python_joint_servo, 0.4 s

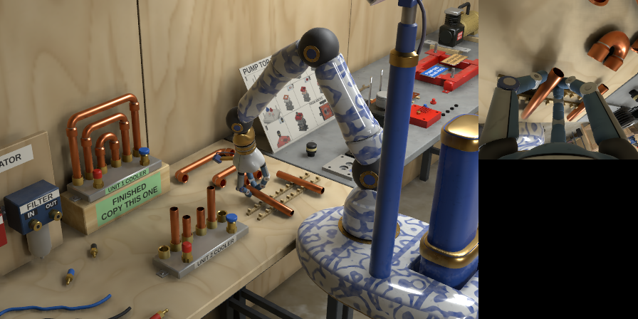R joints -17 22 -5 121 -21 41 118, 436 12 39, 1 -28 -96, 0 -96 28, 11, tips 0 -27 146, 3 5 145, -7 4 144. Torso joints 522. Base. Camera -665 1375 1053, 57 -67 -47, -76 -65 0
arm.servo_j([-0.296, 0.391, -0.093, 2.119, -0.369, 0.719, 2.065])
arm.gripper.move(0.011)
arm.move_thumb(0.000, -0.027, 0.146)
arm.move_index(0.003, 0.005, 0.145)
arm.move_middle(-0.007, 0.004, 0.144)
torso.move(0.522)
base.move(0.000, 0.000, 0.000)

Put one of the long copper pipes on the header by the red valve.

arm.servo_j([-0.177, 0.248, -0.017, 2.056, -0.142, 0.766, 1.822])
arm.gripper.move(0.016)
arm.move_thumb(0.000, -0.002, 0.134)
arm.move_index(-0.023, -0.013, 0.121)
arm.move_middle(0.018, -0.010, 0.123)
